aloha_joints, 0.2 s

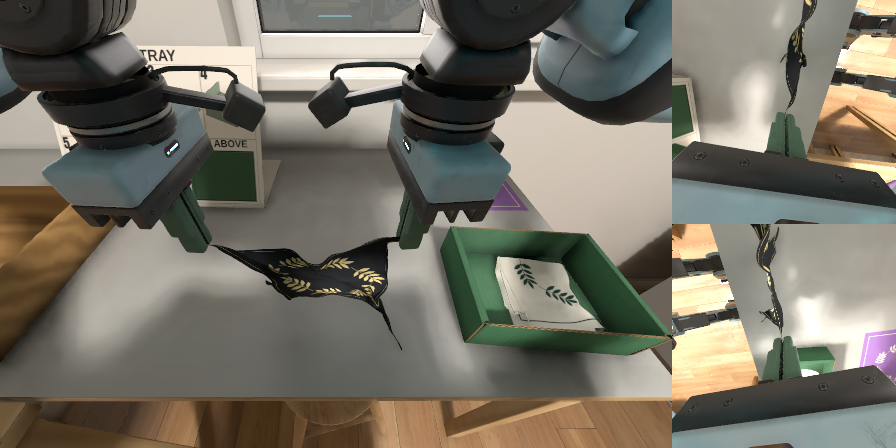R joints 146 27 -82 111 113 -99 -8, 424 -79 948, 0 0 -100, 100 9 0, 2. L joints 147 40 -83 117 114 -100 -13, 421 150 946, -1 0 -100, -100 7 1, 2. Torso joints 251. Base. Head 0 46. Camera 241 0 1153, 70 0 -72, 0 -100 0
[2.568, 0.695, -1.452, 2.047, 1.991, -1.745, -0.235, 0.02, 2.555, 0.479, -1.437, 1.939, 1.970, -1.724, -0.144, 0.02, 0.251, 0.000, 0.000, 0.000, -0.001, 0.799]

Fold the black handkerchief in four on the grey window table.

[2.580, 0.672, -1.443, 1.948, 1.990, -1.786, -0.283, 0.02, 2.568, 0.456, -1.428, 1.841, 1.972, -1.763, -0.191, 0.00, 0.251, 0.000, 0.000, 0.000, -0.001, 0.798]
